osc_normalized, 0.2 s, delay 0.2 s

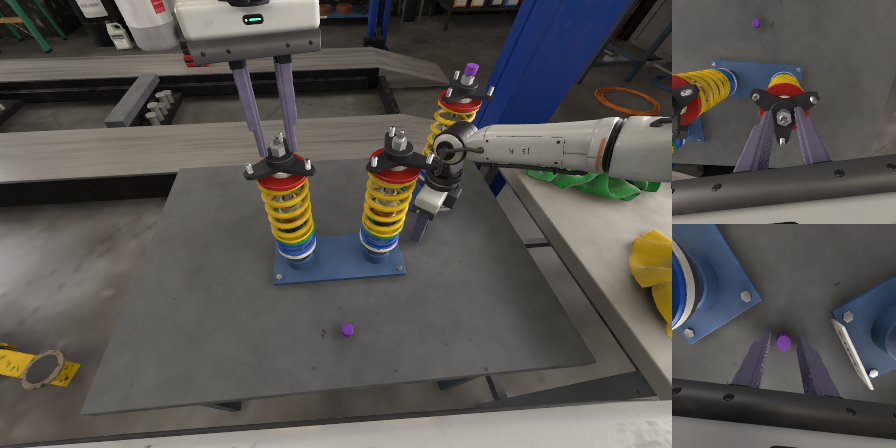R 538 -241 736, 0 0 -100, 79 -61 0, 38. L 476 60 1052, 0 0 -100, -23 97 0, 30. Base. Head -3 52. Camera 145 -5 1283, 61 -4 -79, -6 -100 0

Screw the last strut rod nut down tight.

[0.000, 0.000, 0.000, 0.000, 0.000, 0.000, 0.40, 0.000, 0.001, 0.000, -0.012, 0.002, 0.603, 0.53, 0.000, 0.000, 0.000, 0.000, 0.000]
